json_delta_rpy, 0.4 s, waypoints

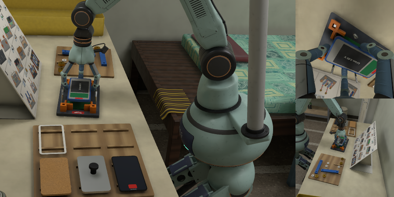R 408 -107 53, 0 -1 -100, 15 99 -1, 82, tips 0 -48 146, 43 25 146, -44 24 146. Base. Camera 607 1414 837, -25 -85 -47, -97 23 11

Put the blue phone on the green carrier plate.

{"arm": {"position": {"x": -0.7, "y": -1.5, "z": -13.3}, "rotation": {"roll": 0.2, "pitch": -0.3, "yaw": 0.6}, "grip": 0.47, "thumb": {"thumb_x": 0.0, "thumb_y": 6.2, "thumb_z": -0.6}, "index": {"index_x": -12.9, "index_y": -4.2, "index_z": -1.0}, "middle": {"middle_x": 11.5, "middle_y": -5.1, "middle_z": -1.3}}, "base": {"forward": -0.7, "left": 0.0, "turn_left": 0.0}}
